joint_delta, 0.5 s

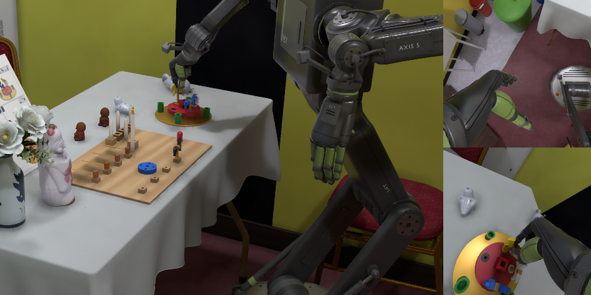R joints 83 98 -125 114 -148 63 -64, 267 -556 819, -3 4 -100, 29 -95 -4, 0, tips 17 34 124, 16 53 126, 7 45 62, -10 43 56, -22 42 51. L joints 65 132 -69 136 101 -77 41, 140 430 1029, -47 -32 -83, -68 -47 56, 96, tips 15 12 123, 21 -106 124, 4 -106 125, -13 -107 122, -28 -104 102. Torso joints 451. Base. Camera 721 1685 1635, -24 -88 -41, -97 24 6

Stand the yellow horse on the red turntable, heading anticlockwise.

R502510513508508508484500t500515495i503483493m500500500r500500500l500500500 B500500500
